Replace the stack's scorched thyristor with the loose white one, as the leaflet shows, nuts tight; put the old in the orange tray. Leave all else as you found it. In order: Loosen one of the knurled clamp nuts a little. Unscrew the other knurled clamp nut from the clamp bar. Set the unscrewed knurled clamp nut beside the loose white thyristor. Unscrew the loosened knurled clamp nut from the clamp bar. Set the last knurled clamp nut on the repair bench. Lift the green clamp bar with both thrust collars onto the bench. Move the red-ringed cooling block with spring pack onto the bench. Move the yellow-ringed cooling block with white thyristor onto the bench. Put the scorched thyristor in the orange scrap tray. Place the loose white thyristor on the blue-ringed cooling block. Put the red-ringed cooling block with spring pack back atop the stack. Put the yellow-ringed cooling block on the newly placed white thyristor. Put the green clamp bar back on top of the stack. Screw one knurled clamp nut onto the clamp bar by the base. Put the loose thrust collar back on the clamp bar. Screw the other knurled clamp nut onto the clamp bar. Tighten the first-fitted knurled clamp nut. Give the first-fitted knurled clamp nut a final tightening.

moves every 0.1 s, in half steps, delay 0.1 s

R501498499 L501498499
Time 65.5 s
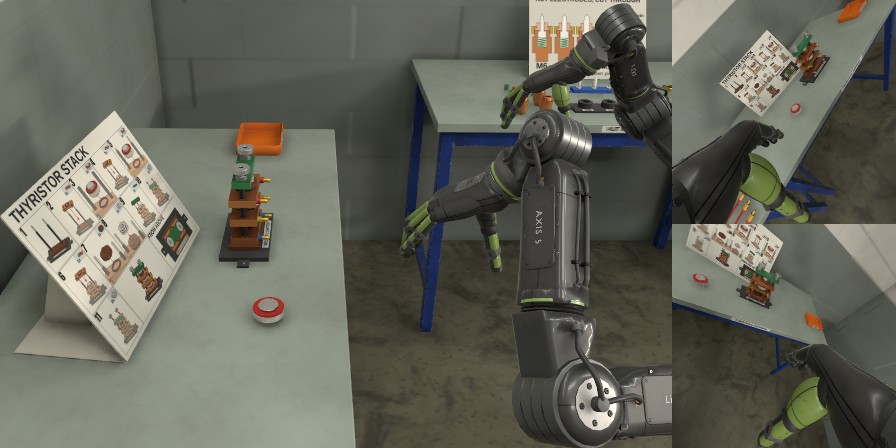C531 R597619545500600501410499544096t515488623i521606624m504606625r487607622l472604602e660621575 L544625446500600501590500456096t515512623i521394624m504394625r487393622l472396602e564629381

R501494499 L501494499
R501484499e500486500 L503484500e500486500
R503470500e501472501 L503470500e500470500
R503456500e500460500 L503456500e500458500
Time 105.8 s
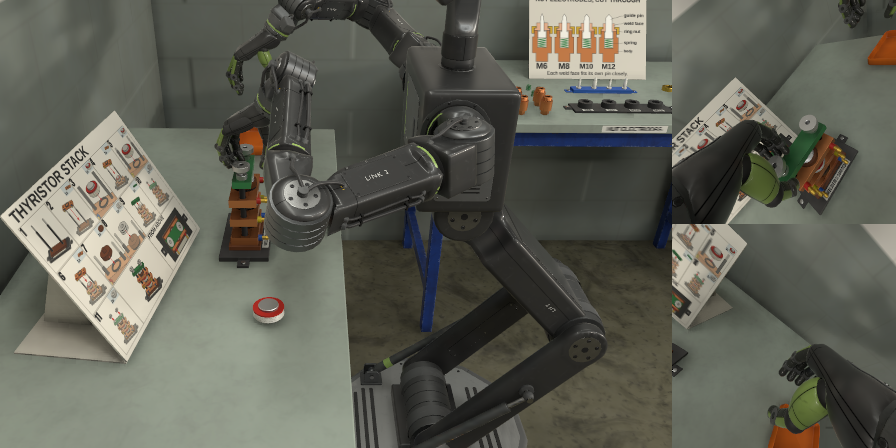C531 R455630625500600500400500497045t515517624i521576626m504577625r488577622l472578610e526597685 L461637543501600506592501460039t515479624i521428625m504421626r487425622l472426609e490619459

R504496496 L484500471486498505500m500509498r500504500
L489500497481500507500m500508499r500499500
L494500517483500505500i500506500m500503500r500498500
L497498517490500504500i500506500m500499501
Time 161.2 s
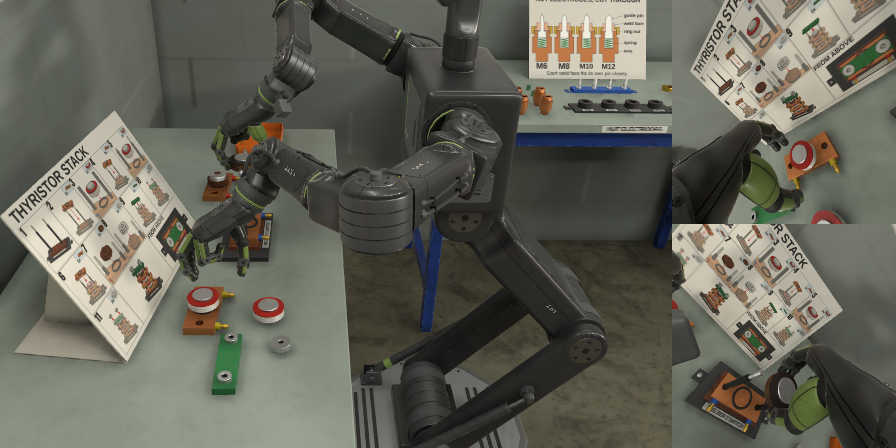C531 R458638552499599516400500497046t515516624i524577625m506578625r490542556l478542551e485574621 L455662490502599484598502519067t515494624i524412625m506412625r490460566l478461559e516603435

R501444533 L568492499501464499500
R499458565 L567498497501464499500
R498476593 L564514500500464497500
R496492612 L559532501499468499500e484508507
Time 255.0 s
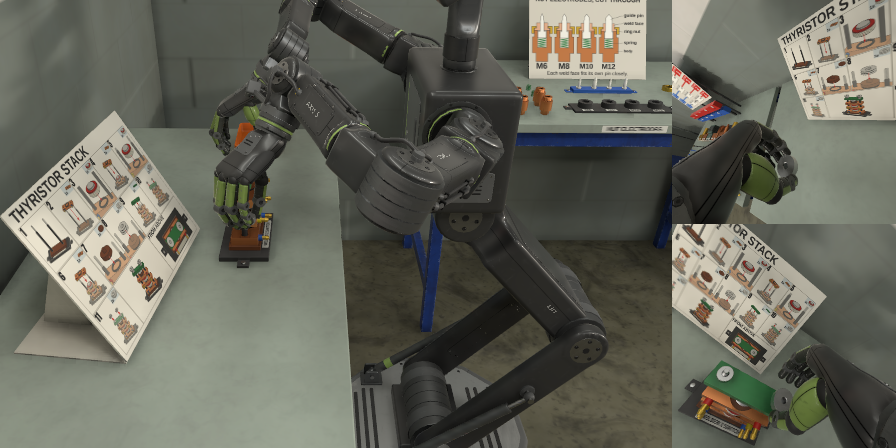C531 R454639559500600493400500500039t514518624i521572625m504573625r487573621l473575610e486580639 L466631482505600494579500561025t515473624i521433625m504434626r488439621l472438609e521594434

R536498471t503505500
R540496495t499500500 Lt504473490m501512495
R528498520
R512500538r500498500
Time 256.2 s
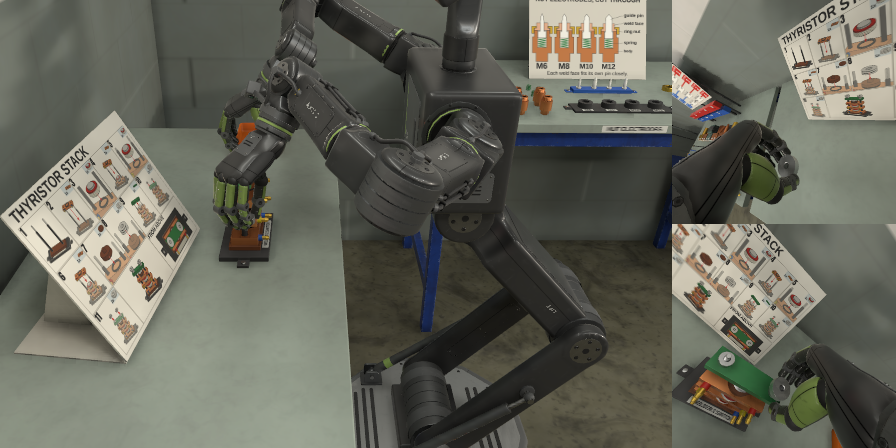C531 R458639564500600506400500500035t515521624i521572625m504570625r487573621l473575610e487578638 L466631482505600494579500561025t517474624i521433625m504434625r488439621l472438609e521594434

R501498504
Ri501502501
hold
R501496501t500497500i500504500m500503500r500503500l500503499 L501494501
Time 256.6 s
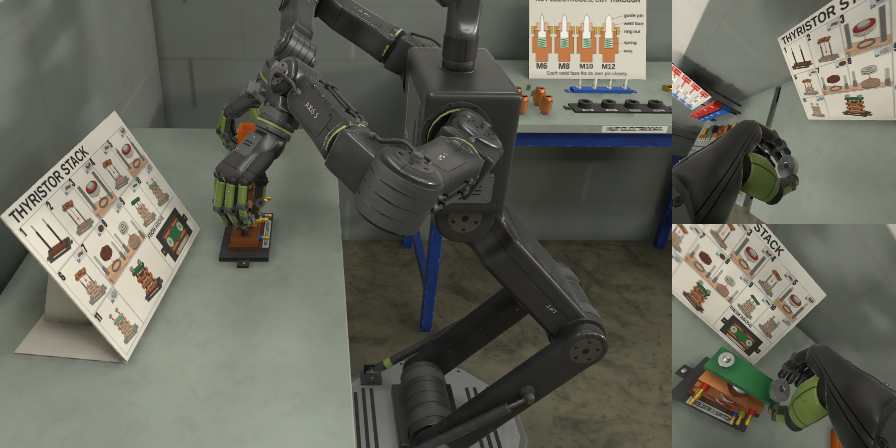C531 R457639564500600506400500500036t515521624i521572625m504572625r487573621l473575610e487578638 L466631482505600494579500561025t516474624i521433625m504434625r488439621l472438609e521594434

R501486501e506488497 L500480506
R501474507l500502500 L500466517e493470513
R501458530 L496472551e474444533
R500450558 L490486587e455424557
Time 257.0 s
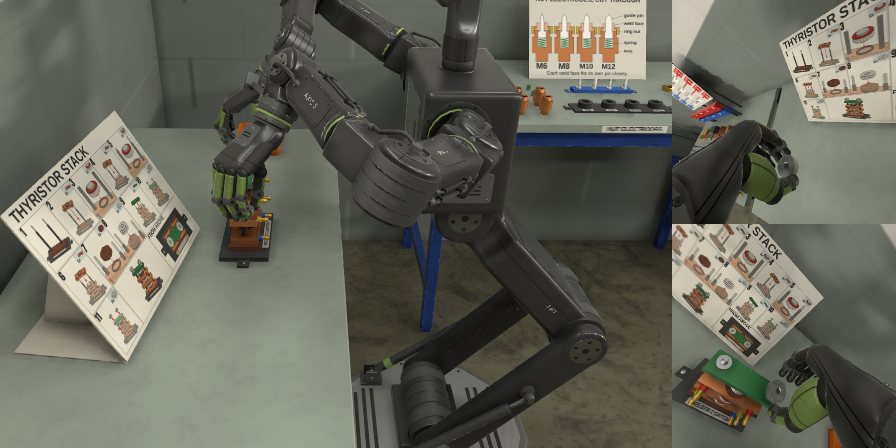C531 R457635566500600507400500500042t515519624i521575625m504575625r487576621l473578609e489575640 L465627486504600494579500561025t516473624i521433625m504434625r488439621l472438609e519588437

R498464590497498500500 L486494607e445420575
R499486612 L486496610500498500500e447424584
R499496617496498501500 L488498606e449442588
R499498615 L488498603e447460589
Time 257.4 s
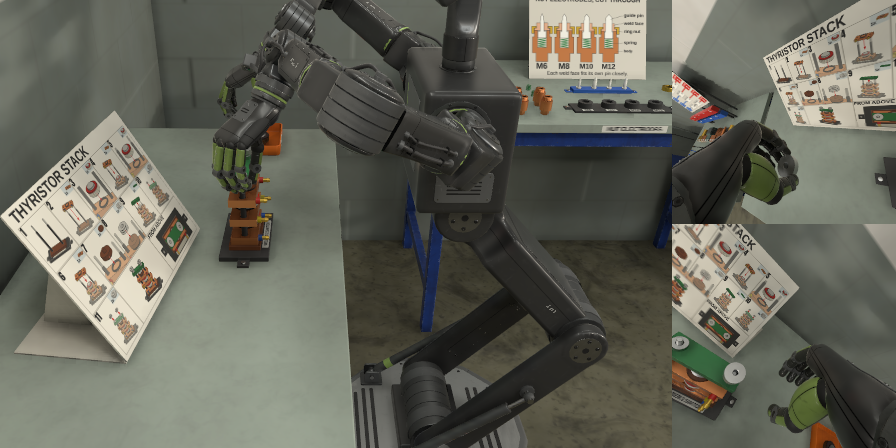C531 R456630588500600504400500499042t515518624i521575625m504575625r487576621l473578609e500579661 L462626509505600494579500561025t516474624i521433625m504434625r488439621l472438609e507572456

R497498613497498500500 L488498603e447474592
R499498612 L486496602501500501500t500473491e450482595
R499500615497500500500 L486496602e460484597
R497498613497498500500 L488498597e478472599
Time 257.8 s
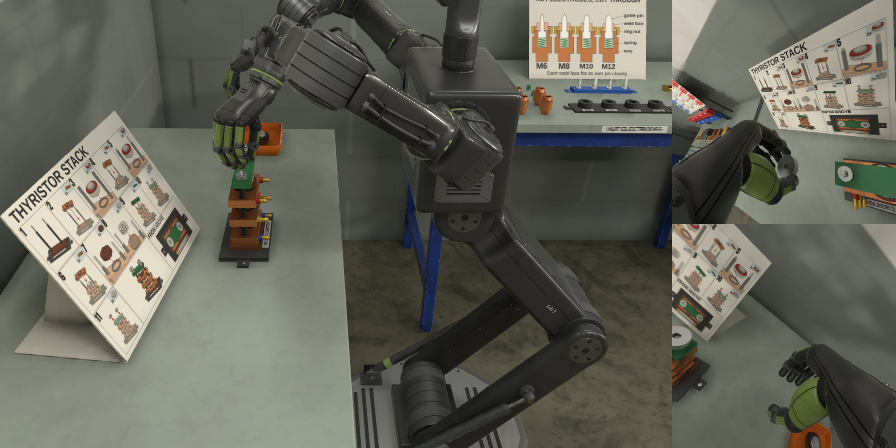C531 R456630612500600502400500498042t515518624i521575625m504575625r487576621l473578609e517590679 L459626531505600494579500562025t516474624i521433625m504434625r488439621l472438609e497567476

R499498612497498500500 L493506573e488478578
R499498606 L496510542e491494545
R500498583500500500500 L498510516
R500496558500498500500
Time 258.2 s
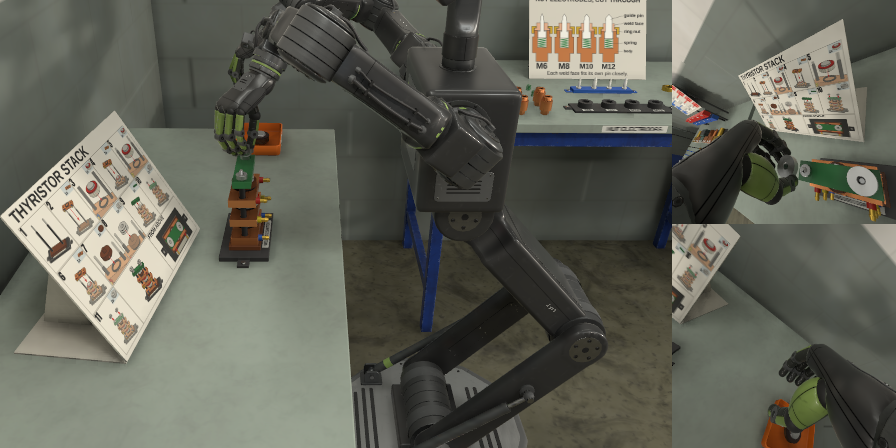C531 R455630635500600500400500497042t515518624i521575625m504575625r487576621l473578609e532600688 L458628543505600494579500561025t515474624i521433625m504434625r488439621l472438609e494565488

R501496527
R501498507500500500500
hold
hold
hold
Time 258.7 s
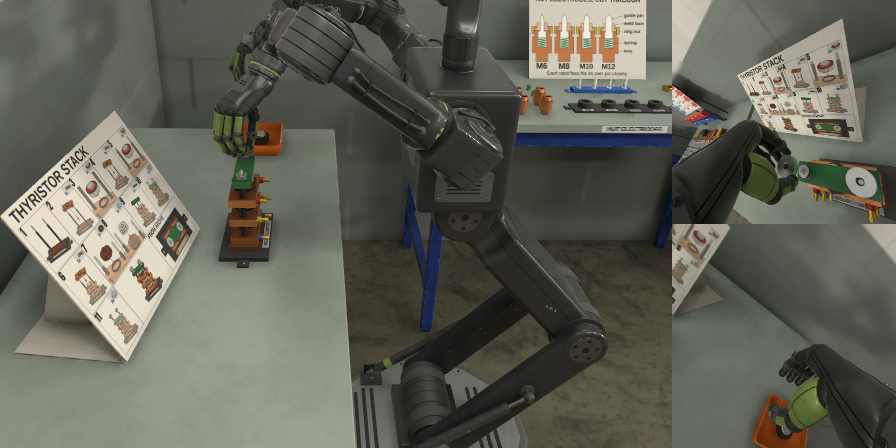C531 R455630638500600500400500497042t515518624i521575625m504575625r487576621l473578609e534602689 L457628543505600495579500561025t515474624i521433625m504434625r488439621l472438609e494565488

hold
R503496497
R503496494 L503498494
hold
R503496497
hold
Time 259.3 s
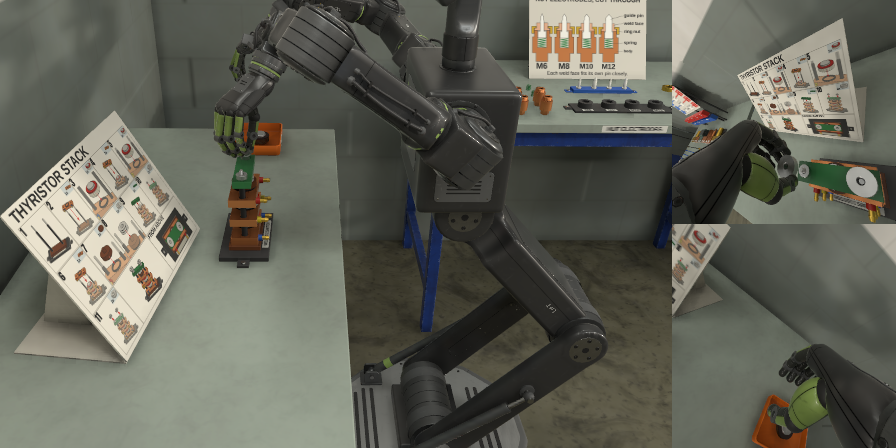C531 R455630638500600500400500497042t515518624i521575625m504575625r487576621l473578609e534602689 L457628543505600495579500561025t515474624i521433625m504434625r488439621l472438609e495565487

hold
L501512499
L501526499501500501500
L501532499501502501500
L501530499501504501500
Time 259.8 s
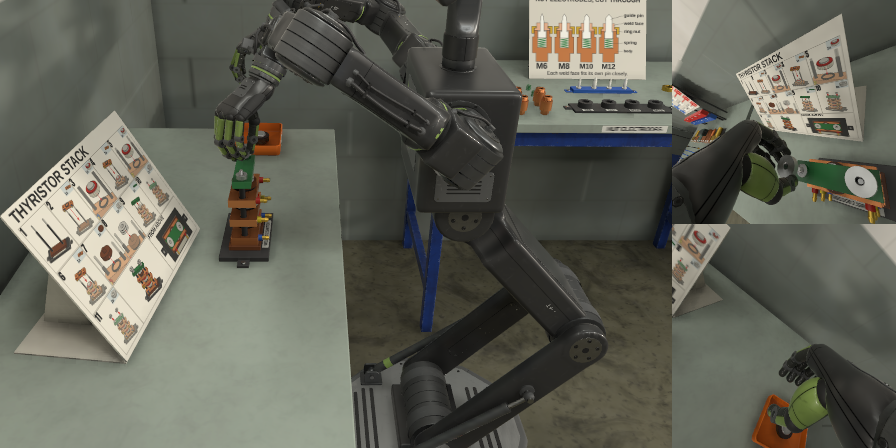C531 R455630638500600500400500497042t515518624i521575625m504575625r487576621l473578609e534602689 L457632543504600495579500561025t515474624i521433625m504434625r488439621l472438609e493567488

L503524497500506500500
L503516497500508500500t503473490
L503508497500516500500
L503502500500528500500
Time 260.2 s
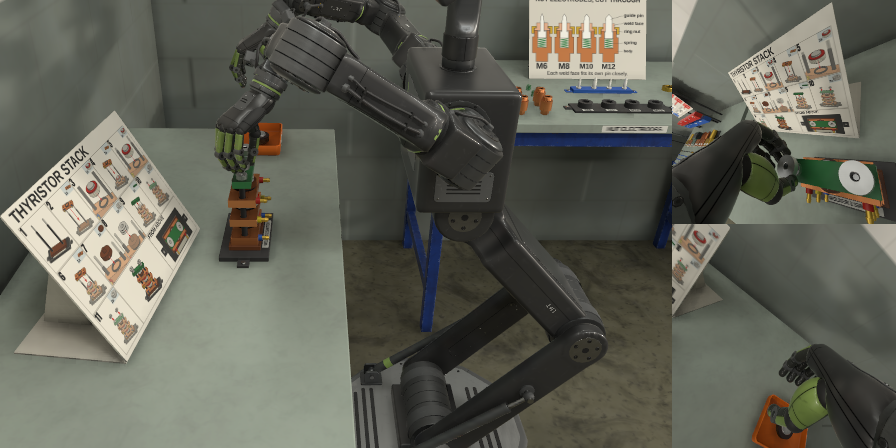C531 R455630638500600500400500497042t515518624i521575625m504575625r487576621l473578609e534602689 L457637543504600495582500557025t515474624i521433625m504434626r488439621l472438609e492569486

L503498500500538500500
L503500500501544501500e511502462
L503500500503546500500
L503498500501548499500
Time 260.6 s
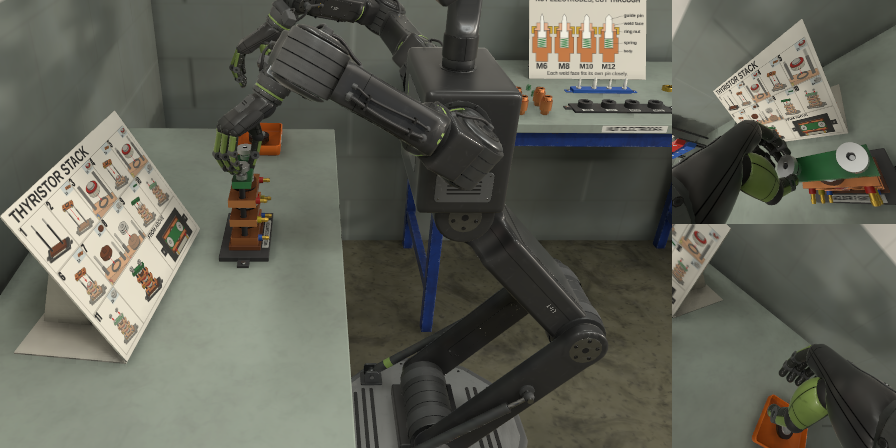C531 R455630638500600500400500497042t515518624i521575625m504575625r487576621l473578609e534602689 L457637543502600494595500532025t516473624i521433625m504434626r488439621l472438609e494570478

L503500500500546500500
L503498500500540500500
L503492500500524500500
L503488500
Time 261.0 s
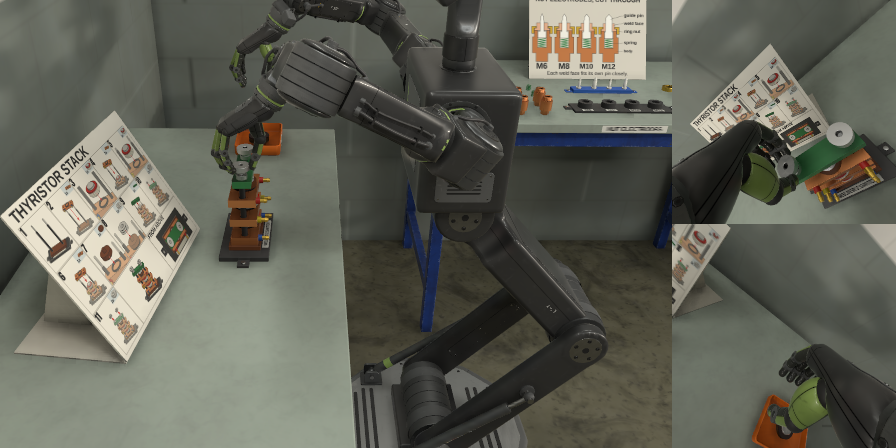C531 R455630638500600500400500497042t515518624i521575625m504575625r487576621l473578609e534602689 L457637542500600494600500501025t516474624i521433625m504434625r488439621l472438609e495573471

L503488500
L503488500
L503488500501500501500
hold
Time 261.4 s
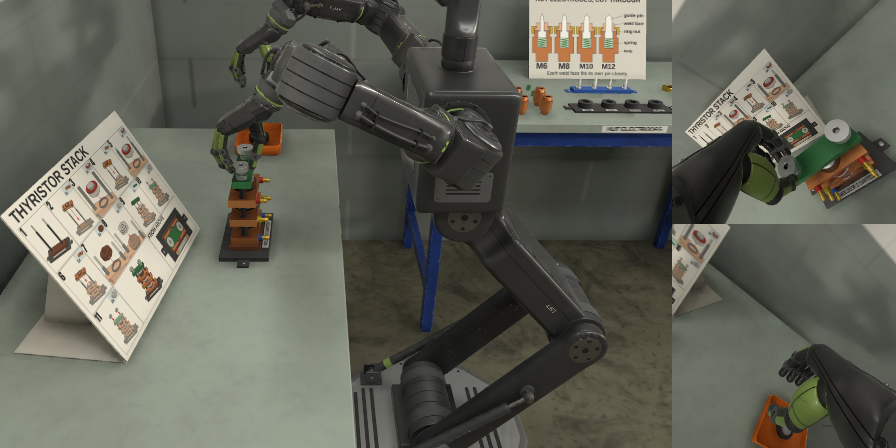C531 R455630638500600500400500497042t515518624i521575625m504575625r487576621l473578609e534602689 L457637542500600493600500499025t516474624i521433625m504434626r488439621l472438609e496573471

hold
L503492500t500486497i499509498m500506498
L503496500t500501500i500501500m500501500
L511496500508498500500t500502500i500498500m500498500r500498500l500498500
L520498503516498499500t500504500i500496500m501496500r500495500l500495500
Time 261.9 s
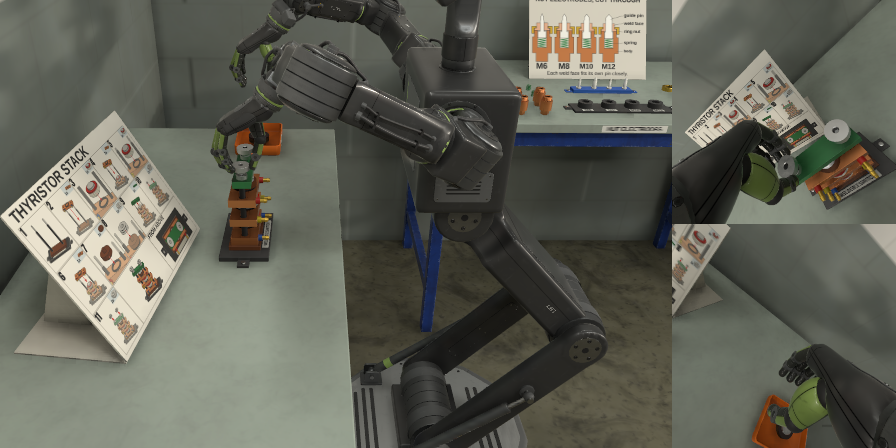C531 R455630638500600500400500497042t515518624i521575625m504575625r487576621l473578609e535602689 L458637543500600496600500499029t516475624i521430626m504431627r488439621l472437609e496573469

L521500516518500499500t500506500i500495500m501495499r500488500l500490500e503504489
L518500530517500500500t500504500i500498499l500489500
L510500540511500500500i500498499m500504498r500493500
L502502540t499500500i500502499
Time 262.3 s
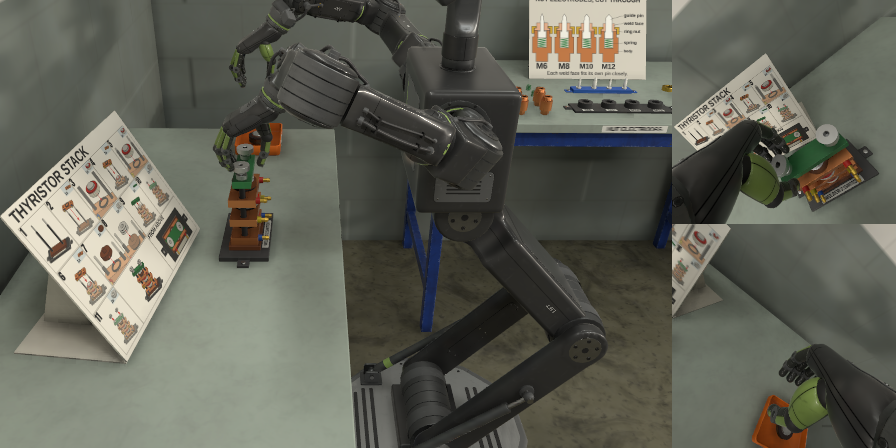C531 R455630638500600500400500497042t515518624i521575625m504575625r487576621l473578609e535602689 L460637548499600507600501499040t516479624i521425625m504424626r486422622l472426610e495574469

L484502518i500502500m500505498
L468500492m500501499r501506499
L470498468t500499500m500500501
L480500456r500501500
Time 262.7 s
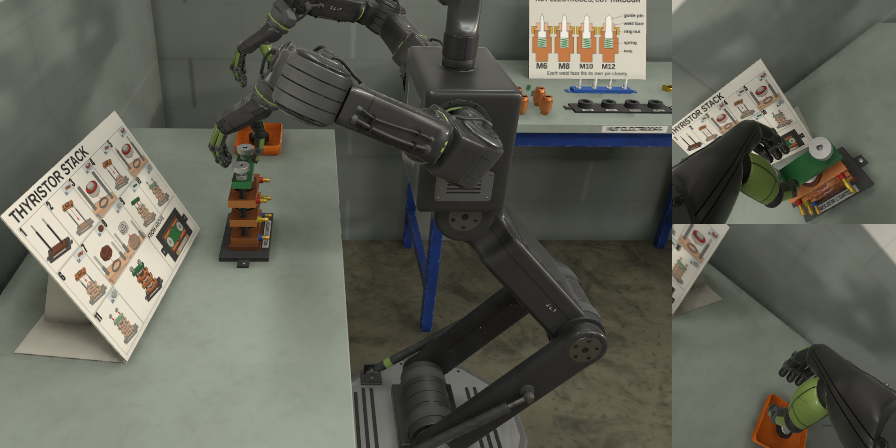C531 R455630638500600499400500497042t515518624i521575625m504575625r487576621l473578609e534602689 L455637549500600507600500499037t515479624i521427625m504428625r488427621l472425610e494576469

L493500452
L502498453e522504462
L515498458t493496500e525500465
L525498465t491492499e522500471
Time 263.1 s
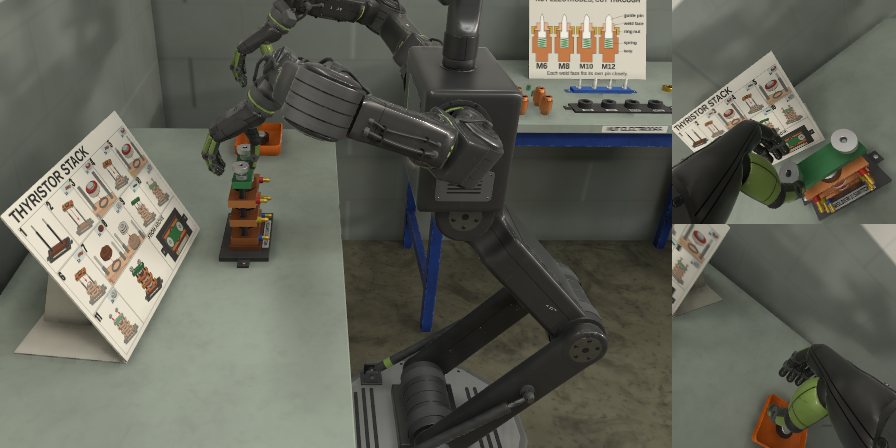C531 R455630638500600499400500497042t515518624i521575625m504575625r487576621l473578609e534602689 L455637540500600507600500499041t518484625i521427625m504427626r488427621l472425610e498577461

L531500484t494492499e513496488
L532498505t499498499
L523498525t502501500
L510498537
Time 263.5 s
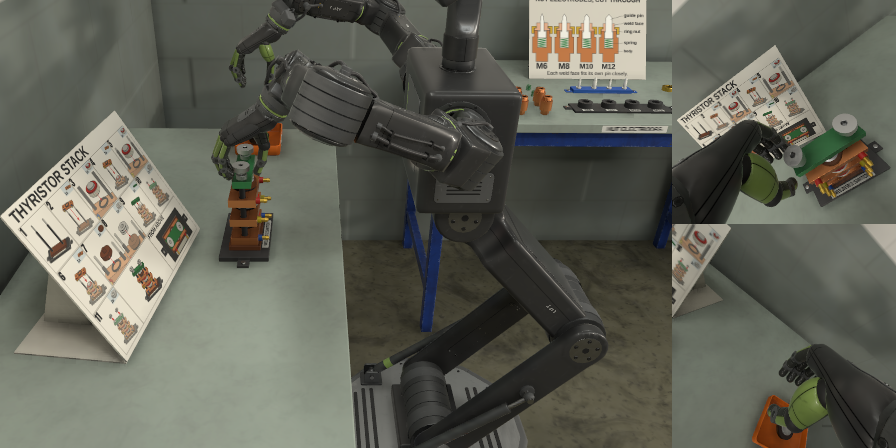C531 R455630637500600500400500497042t515518624i521575625m504575625r487576621l473578609e534602689 L460637539499600507600501500038t514477624i520421626m504427626r488427621l472425610e500576461

L507498545i501508500
L507498545i501510499m500502499
L506500544i500508499m501507498
L501500538i500501500m501509498
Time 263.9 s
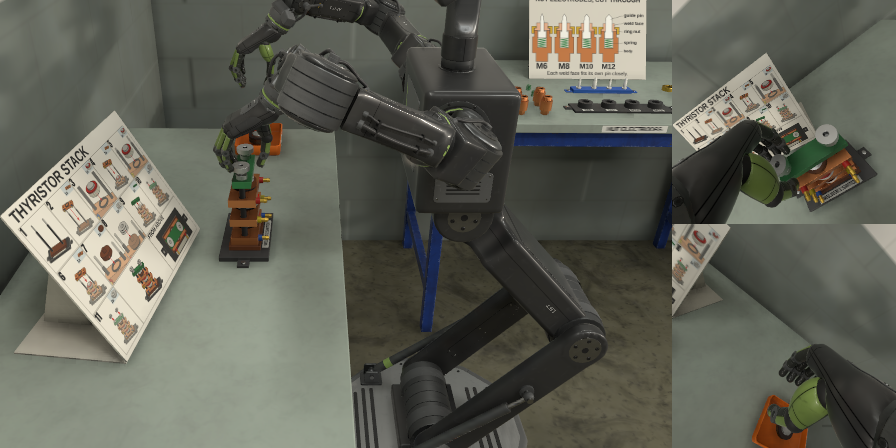C531 R455630638500600500400500497042t515518624i521575625m504575625r487576621l473578609e534602689 L460637548499600507600501500036t515478624i521430625m504424626r487422622l472425610e495575469

L484500518i500498500m501507498r501506499e490498521
L468500492m500501500r501507499
L470498471i500498500m500498500
L481500457r500500501
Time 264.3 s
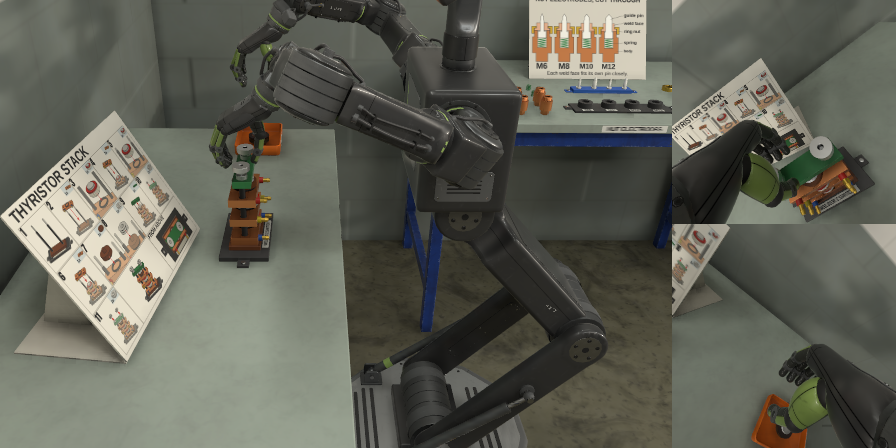C531 R455630638500600500400500497042t515518624i521575625m504575625r487576621l473578609e534602689 L455638549500600507600500499035t515479624i521428625m504429625r488428621l472425610e494576469

L491498453r500499500
L502498453500500500500
L515498458t493496500
L525498465t491493499
